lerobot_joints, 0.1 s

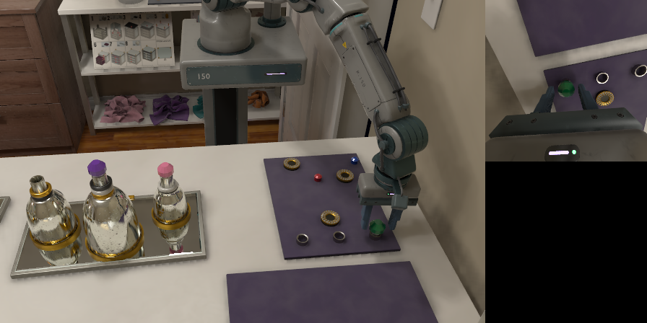R joints -27 68 -1 61 1 52 31, 656 292 51, 0 0 -100, -9 -100 0, 47. Torso joints 601. Base. Camera 1304 -46 769, -77 6 -63, 7 100 0
{"j1.pos": -26.7, "j2.pos": 67.6, "j3.pos": -1.2, "j4.pos": 60.7, "j5.pos": 1.4, "j6.pos": 51.7, "j7.pos": 30.6, "grip.pos": 43, "t1.pos": 600.6, "forward.pos": 0.0, "left.pos": 0.0, "turn_left.pos": 0.0}

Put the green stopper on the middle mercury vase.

{"j1.pos": -26.7, "j2.pos": 68.3, "j3.pos": -1.2, "j4.pos": 60.5, "j5.pos": 1.4, "j6.pos": 51.2, "j7.pos": 30.6, "grip.pos": 43, "t1.pos": 600.6, "forward.pos": 0.0, "left.pos": 0.0, "turn_left.pos": 0.0}
